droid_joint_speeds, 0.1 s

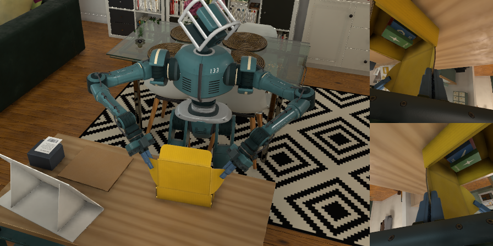R joints 91 51 -96 97 99 -40 -12, 569 -134 164, 42 57 -70, -81 58 -1, 2. L joints 98 51 -106 93 115 -37 -29, 576 154 166, 39 -61 -69, 85 53 1, 2. Torso joints 419. Base. Camera 1765 191 1252, -81 -13 -58, -17 99 1

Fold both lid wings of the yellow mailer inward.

[0.19, -0.06, -0.22, 0.46, -1.37, -0.06, 2.04, 1.00, 0.53, -0.09, -0.69, 0.55, -1.49, 0.46, 2.34, 1.00, 0.001, 0.000, 0.000, 0.00]
